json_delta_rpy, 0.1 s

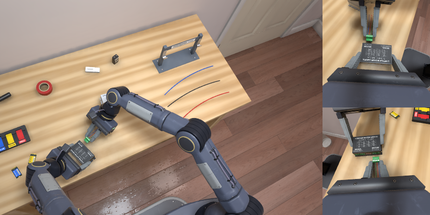R 573 153 807, -22 60 -77, 94 34 0, 19. L 521 221 806, 22 -62 -75, -94 -34 0, 86. Camera 227 237 1956, 27 -32 -91, -45 -88 17

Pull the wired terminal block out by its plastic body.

{"right": {"position": {"x": 0.1, "y": 0.0, "z": 0.9}, "rotation": {"roll": -0.2, "pitch": -0.3, "yaw": 0.0}, "grip": 0.00}, "left": {"position": {"x": 0.0, "y": 0.4, "z": 0.0}, "grip": 0.69}}
